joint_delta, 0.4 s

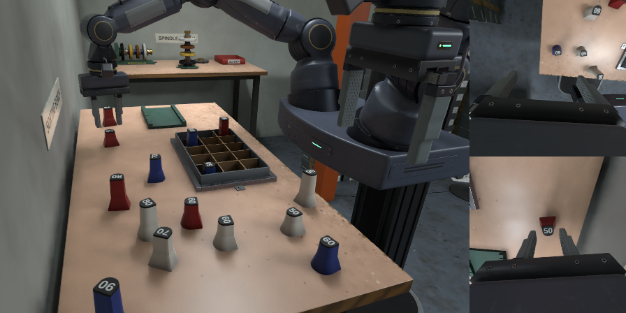R joints 8 62 18 56 -39 69 -84, 635 -211 66, 0 1 -100, 98 18 0, 42. L joints -1 1 -25 107 -20 65 -17, 341 400 229, 0 0 -100, 0 -100 0, 110. Torso joints 437. Base. Camera 644 700 364, -34 -85 -41, -93 35 5

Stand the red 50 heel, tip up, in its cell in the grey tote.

R501501499502497494494500 B500500500
